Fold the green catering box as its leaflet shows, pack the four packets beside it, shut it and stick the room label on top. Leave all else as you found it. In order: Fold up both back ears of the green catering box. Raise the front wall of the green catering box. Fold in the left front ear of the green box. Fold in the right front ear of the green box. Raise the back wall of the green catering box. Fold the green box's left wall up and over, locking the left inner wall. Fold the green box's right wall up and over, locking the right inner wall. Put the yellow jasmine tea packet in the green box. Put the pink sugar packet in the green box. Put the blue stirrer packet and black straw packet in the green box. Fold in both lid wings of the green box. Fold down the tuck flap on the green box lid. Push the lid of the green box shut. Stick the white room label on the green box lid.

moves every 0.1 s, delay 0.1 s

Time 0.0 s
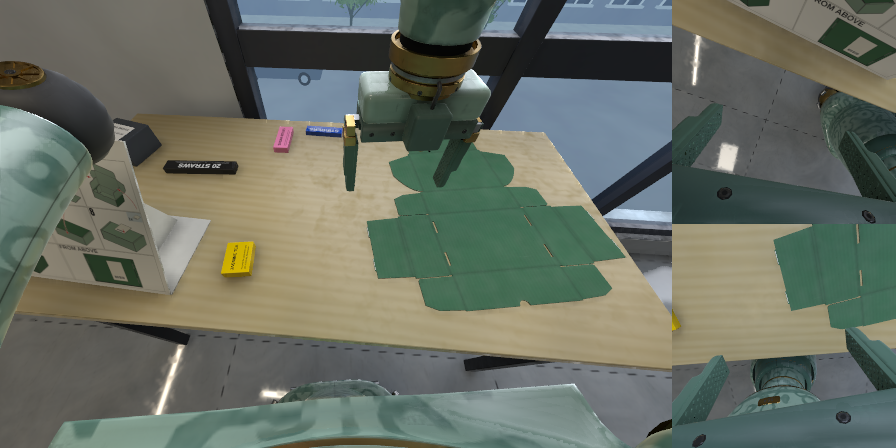C556 R515560306500600499600500506110e587508298 L361574275500600500600500506110e426535303

hold
R500497499 L500497499
R500490498e500490496 L500490499e500494497
R500482498501500500500e500480493 L500482499501500500500e501487494
R501475498e499474491 L500476498e501481492
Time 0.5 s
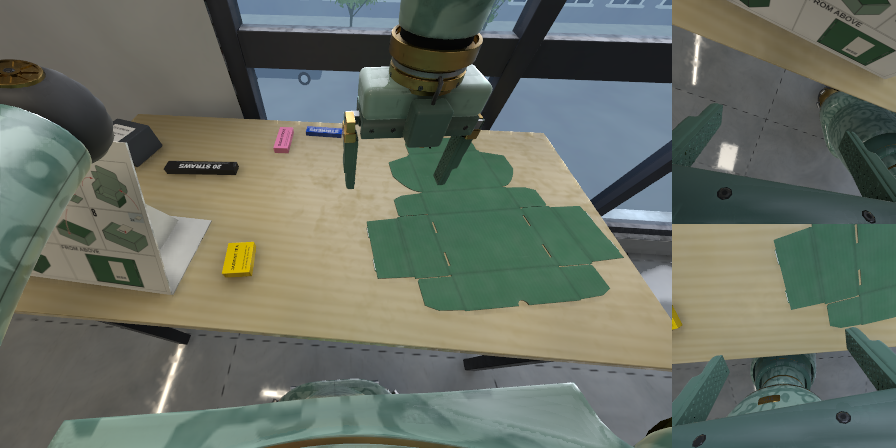C556 R515559306500600499600500506110e587509298 L361573276500600500600500506110e426535303

R501472498e499473491 L500472498e502478492
R500474500e499475492 L501474499e502479493
R500480500e499478493 L501479500e502482494
R500483500e499481494 L500483500e502485494
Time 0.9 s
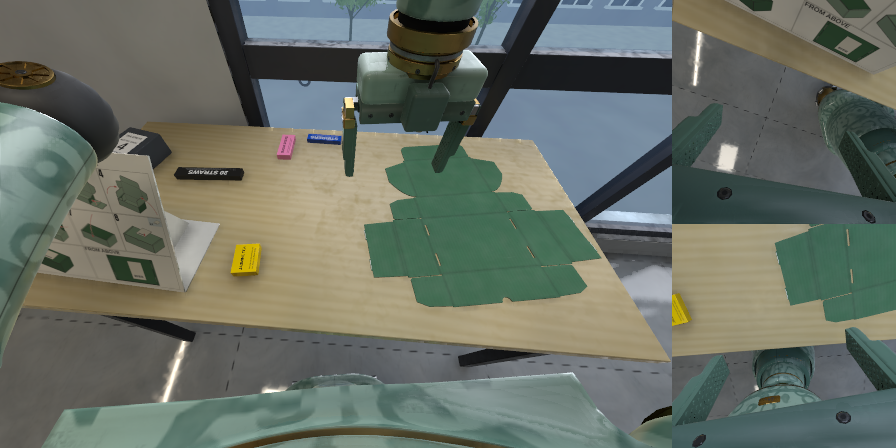C556 R515557311500600500600500506110e587507298 L361572280500600501600500506110e427536305

R500481500e499480495 L499482500e502484494
R500480500e499478494 L500480500e502483494
R500483500500500500500e499480495 L500483500e502487494
R500491501e499486497 L500490500499500500500e501494495
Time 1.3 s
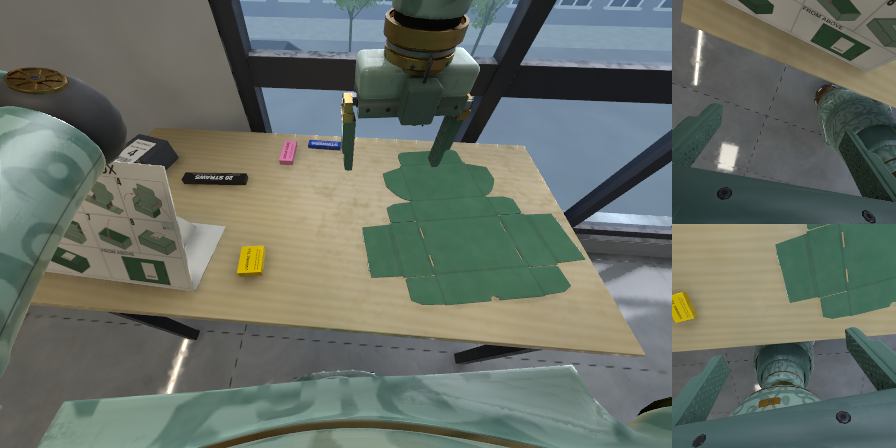C556 R515558314500600500600500506110e586507299 L361573284500600501600500506110e427538306

hold
L500500501
hold
R500498499500500500500
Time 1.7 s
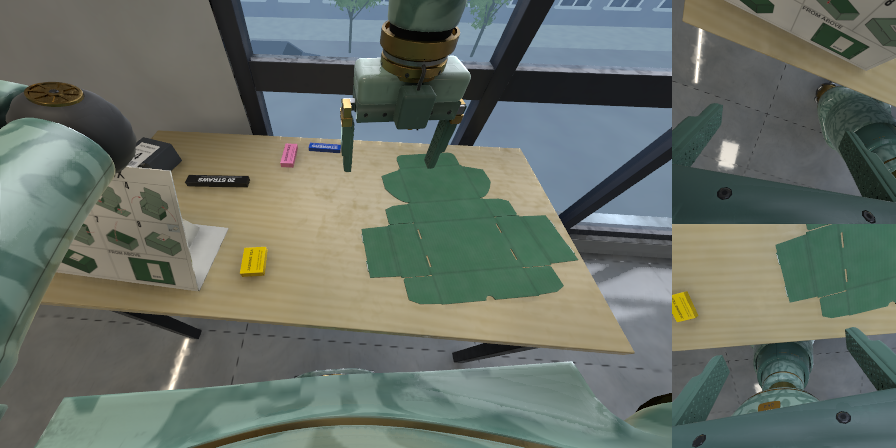C556 R515560316500600500600500506110e585507300 L361575285500600500600500506110e428540305

hold
B500499500
B499494499
R501499500 B498486498
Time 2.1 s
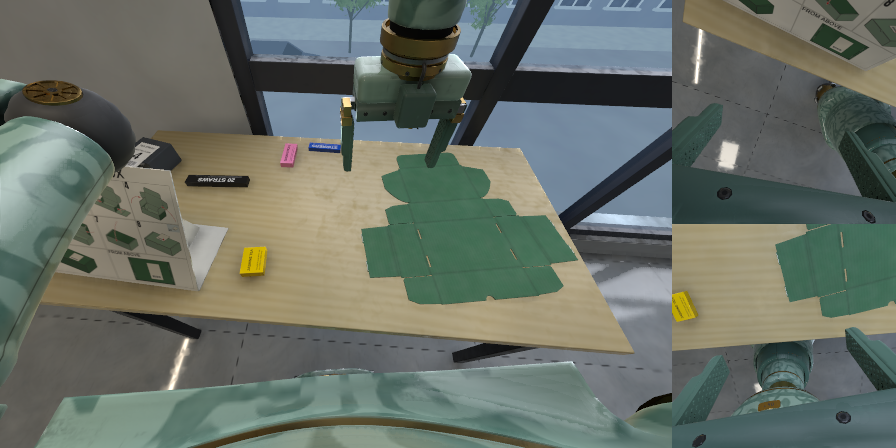C556 R515560316500600499600500506110e585506300 L361575286500600500600500506110e428540306

B497477498
B497470497
B496464496
B495458496
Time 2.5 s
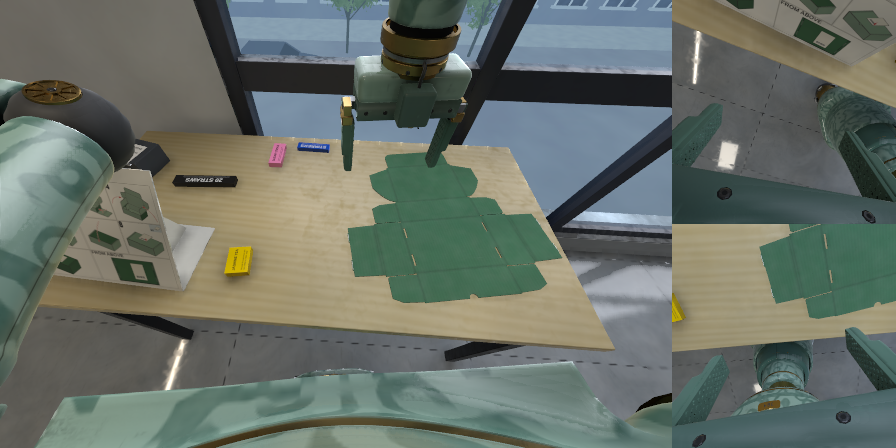C556 R515560316500600499600500506110e583506300 L361574286500600500600500506110e425539306

B494453495
B494449494
B494446494
B494444494
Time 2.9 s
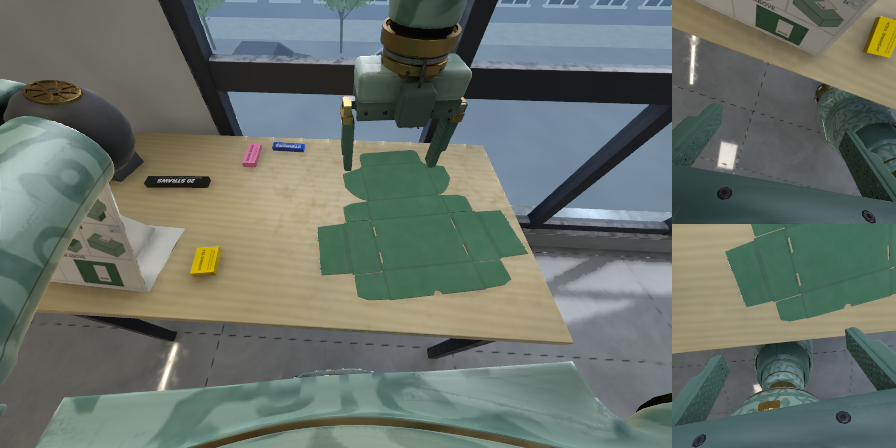C556 R515560316500600499600500506110e582506300 L361574286500600500600500506110e424540306

B493444494
B493444494
B493445494
B494448495
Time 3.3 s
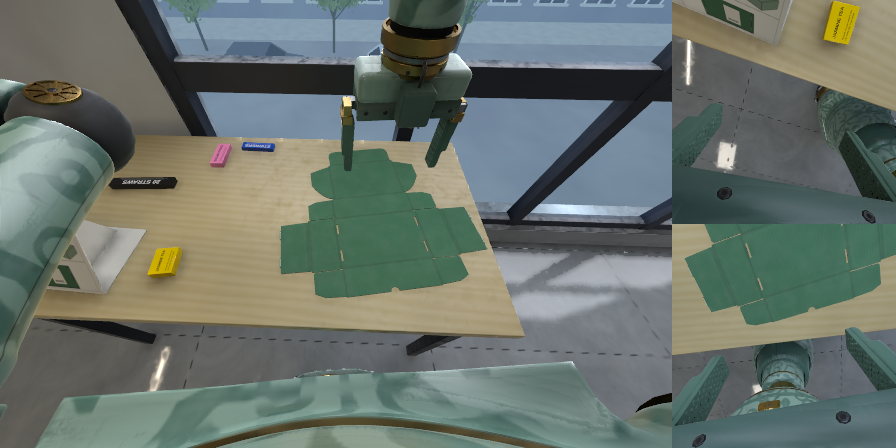C556 R515560316500600499600500506110e582506300 L361574286500600500600500506110e424540306

B495452495
B495456495
B495462496
B496469497
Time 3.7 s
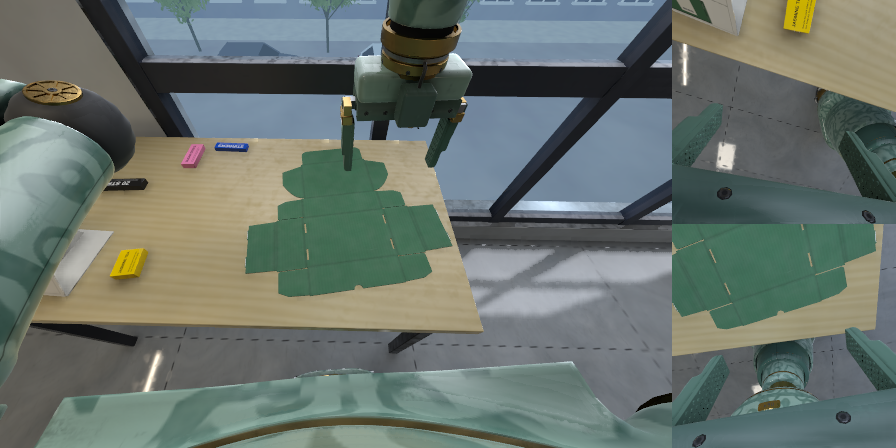C556 R515560316500600499600500506110e583506300 L361574285500600500600500506110e425540305

B497476497
B498483498
B499491499
L499500499
